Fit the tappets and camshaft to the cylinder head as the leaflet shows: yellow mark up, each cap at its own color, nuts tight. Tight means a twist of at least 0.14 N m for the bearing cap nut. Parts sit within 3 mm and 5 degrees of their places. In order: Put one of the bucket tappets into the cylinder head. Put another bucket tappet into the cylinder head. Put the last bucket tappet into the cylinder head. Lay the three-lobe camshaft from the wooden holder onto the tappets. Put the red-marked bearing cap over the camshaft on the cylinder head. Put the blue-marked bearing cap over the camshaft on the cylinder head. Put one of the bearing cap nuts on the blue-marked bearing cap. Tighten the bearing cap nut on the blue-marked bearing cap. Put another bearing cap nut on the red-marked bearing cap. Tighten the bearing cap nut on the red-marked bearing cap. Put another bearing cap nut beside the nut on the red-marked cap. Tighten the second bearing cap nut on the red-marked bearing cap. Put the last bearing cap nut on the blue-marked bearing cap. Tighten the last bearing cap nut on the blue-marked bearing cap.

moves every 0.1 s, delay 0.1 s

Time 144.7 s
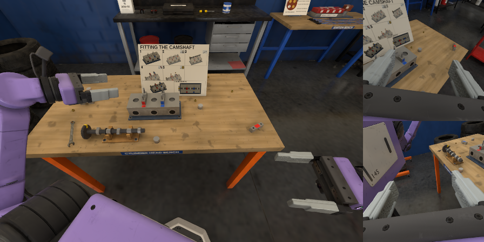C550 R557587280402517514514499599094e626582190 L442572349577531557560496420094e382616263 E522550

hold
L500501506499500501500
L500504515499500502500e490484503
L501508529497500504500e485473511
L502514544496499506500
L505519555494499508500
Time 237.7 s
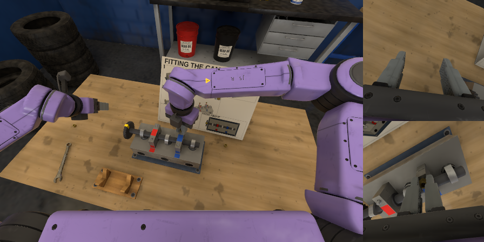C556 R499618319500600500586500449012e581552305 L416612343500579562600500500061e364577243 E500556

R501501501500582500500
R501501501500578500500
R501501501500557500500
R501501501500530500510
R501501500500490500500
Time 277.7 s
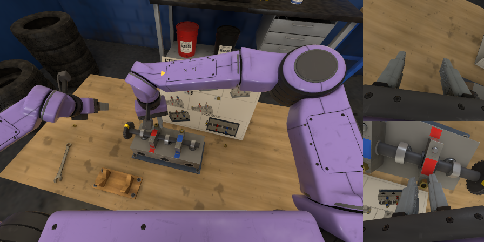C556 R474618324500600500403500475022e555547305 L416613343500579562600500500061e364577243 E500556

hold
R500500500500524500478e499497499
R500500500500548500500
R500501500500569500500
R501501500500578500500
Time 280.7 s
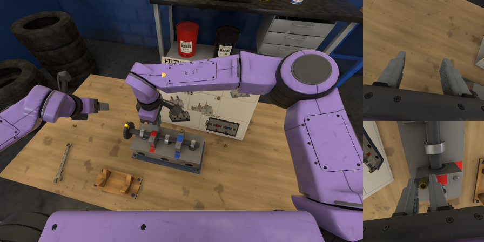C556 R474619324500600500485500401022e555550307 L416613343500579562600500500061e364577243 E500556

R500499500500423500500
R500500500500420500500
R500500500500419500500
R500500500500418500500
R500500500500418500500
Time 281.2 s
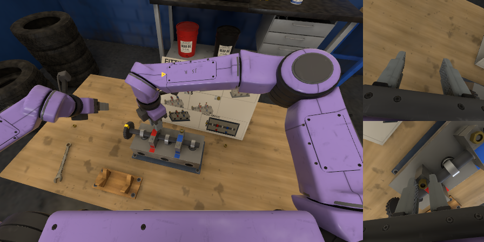C556 R474619324500600500576500434022e555549306 L416613343500579562600500500061e364577243 E500556

R500500500500418500500
R500500500500418500500
R500500500500418500500
R500500500500418500500
R500500500500419500500
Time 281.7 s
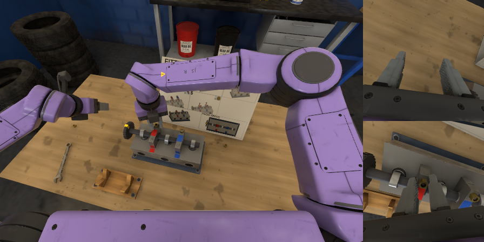C556 R474619324500600500593500537022e555548306 L416613343500579562600500500061e364577243 E500556

R500500500500419500500
R501499500500419500500
R501499500500418500500
R501499500499418500500
R500500500499418500500
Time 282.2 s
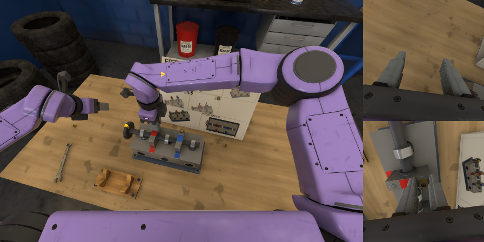C556 R474619324500600500510500599022e555547306 L416613343500579562600500500061e364577243 E500556

R500500500499419500500
R500500499500419500500
R500500500500418500500
R500500500500418500500
R500500500500418500500
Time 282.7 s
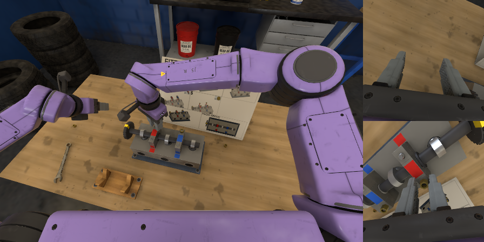C556 R474619324500600500416500555022e555547306 L416613343500579562600500500061e364577243 E500556

R500500500500422500500
R500500500500443500500
R500500500500466500500
hold
hold
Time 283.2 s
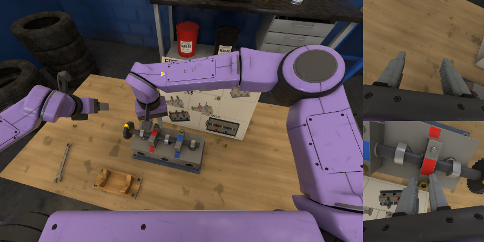C556 R474619324500600500403500477022e554547305 L416613343500579562600500500061e364577243 E500556

hold
hold
R501500500500525500478e499497499
R501500500500549500500
R501500500500570500500
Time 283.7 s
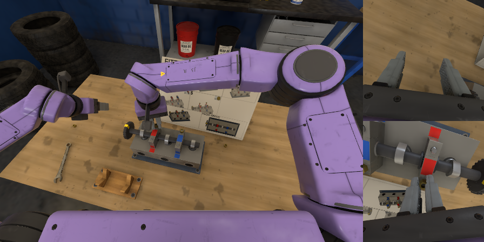C556 R474619324500600500401500484012e554547305 L416613343500579562600500500061e364577243 E500556

R501500500500578500500
R501500500500580500500
R501500500500581500500
R501500500500581500500
R501500500500582500500
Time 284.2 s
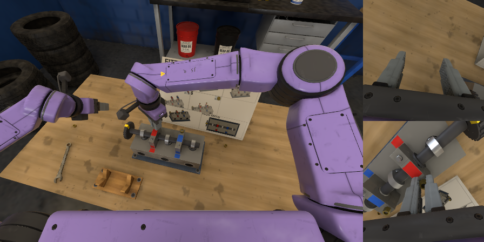C556 R474619324500600500428500569012e554547305 L416613343500579562600500500061e364577243 E500556

R501500499500582500500
R501500499500582500500
R501500499500582500500e500498499
R501500499500582500500
R501500499500581500500
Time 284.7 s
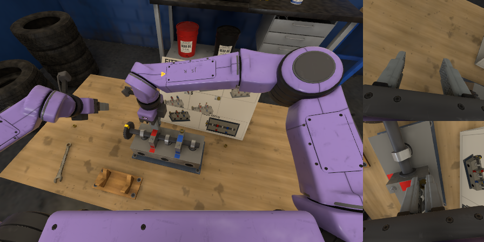C556 R474619324500600500528500596012e555547306 L416613343500579562600500500061e364577243 E500556

R501500499500581500500
R501500499500581500500
R501500499500582500500
R501500499500582500500
R501500498499582500500
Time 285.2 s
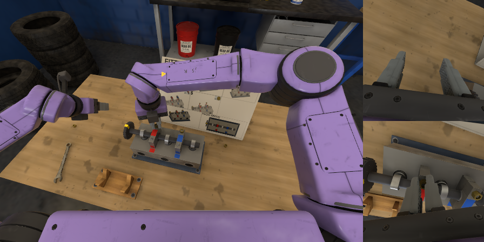C556 R474619324500600500598500520012e555547306 L416613343500579562600500500061e364577243 E500556

R501500498499582500500
R501500498499582500500
R500500499499581500500
R500500499499581500500
R500500499499581500500
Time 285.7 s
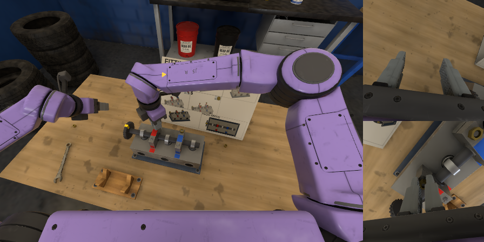C556 R474619324500600500554500416012e555548306 L416613343500579562600500500061e364577243 E500556

R500500499499578500500
R500500499499558500500
R500500499500530500510
R500500499500491500500
R500500499500459500500
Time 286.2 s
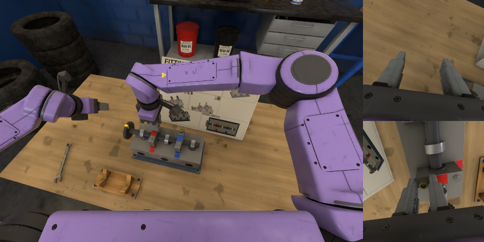C556 R474619324500600500478500403022e555550307 L416613343500579562600500500061e364577243 E500556

R500500500500437500500
R500500500500426500500
R500500500500423500500
R500500500500422500500
R500500500500422500500
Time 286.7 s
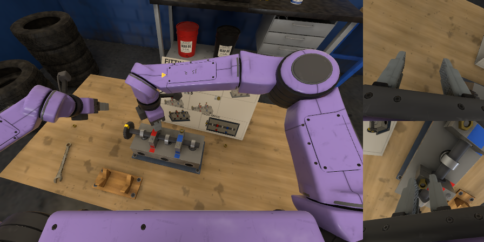C556 R474619324500600500557500418022e555549307 L416613343500579562600500500061e364577243 E500556

R501500500500422500500
R501500500500421500500
R501500500500421500500
R500500500500421500500
R500500500500422500500
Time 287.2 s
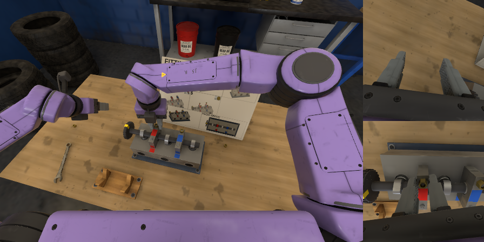C556 R475619324500600500600500508022e555548306 L416613343500579562600500500061e364577243 E500556

R500499500500422500500
R500499500500422500500
R500499500500422500500
R500500500500422500500
R500500500500422500500
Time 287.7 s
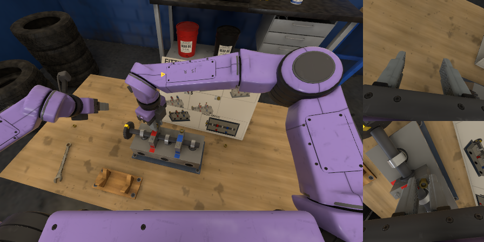C556 R474619324500600500543500590022e555548306 L416613343500579562600500500061e364577243 E500556

R500500500500421500500
R500500500499421500500
R500500500499425500500
R500500500500445500500
R500500500500468500500
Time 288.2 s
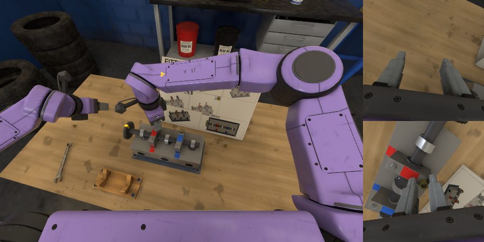C556 R474619324500600500444500583022e554547306 L416613343500579562600500500061e364577243 E500556

hold
hold
hold
hold
R501500500500521500478e500497499
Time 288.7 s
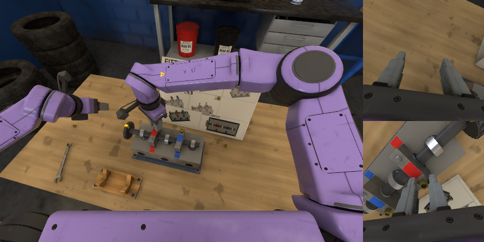C556 R474619324500600500430500571022e554547306 L416613343500579562600500500061e364577243 E500556

R501500500500543500500
R501500500500562500500
R501500499500569500500
R501500499500572500500
R501500499500572500500
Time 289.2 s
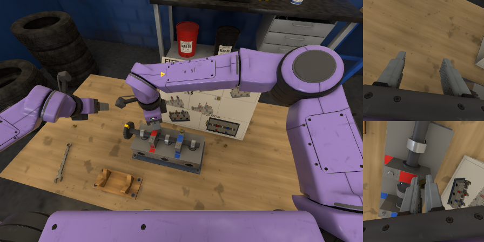C556 R474619324500600500484500599012e554547305 L416613343500579562600500500061e364577243 E500556

R501500499500573500500
R501500499500573500500
R501500499500573500500
R501500499500573500500
R501500499500573500500
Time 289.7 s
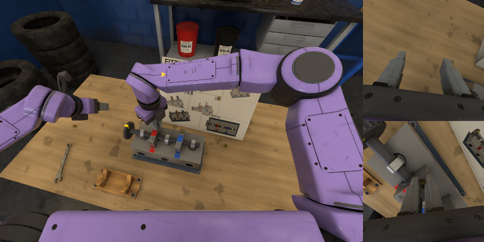C556 R474619324500600500572500569012e555548306 L416613343500579562600500500061e364577243 E500556

R501500499500572500500e500498499
R501500499500572500500
R501500499500569500500
R501500499500551500500
R501500499500530500500
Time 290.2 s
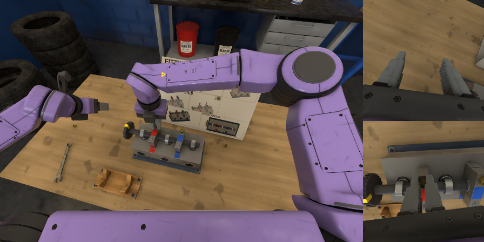C556 R474619324500600500599500490012e555548306 L416613343500579562600500500061e364577243 E500556

hold
hold
hold
hold
R501500499500507500500
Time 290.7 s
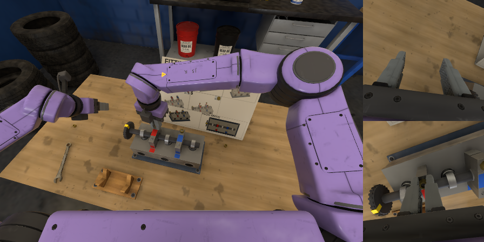C556 R474619324500600500593500464012e555548306 L416613343500579562600500500061e364577243 E500556

R501500499500514500500
R501500499500521500500
R501500499500523500500
R501500499500524500500
R501500499500524500500
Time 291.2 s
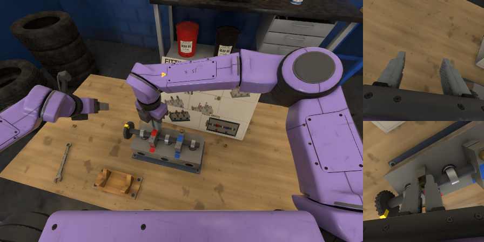C556 R474619324500600500584500445012e555548306 L416613343500579562600500500061e364577243 E500556

R501500499500524500500
R501500499500524500500
R501500499500525500500
R501500499500525500500
R501500499499525500500
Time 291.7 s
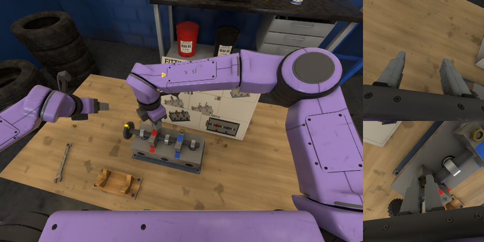C556 R474619324500600500565500424012e555548306 L416613343500579562600500500061e364577243 E500556

R501500499499524500500
R501500499499520500500
R501500500500496500500
hold
hold
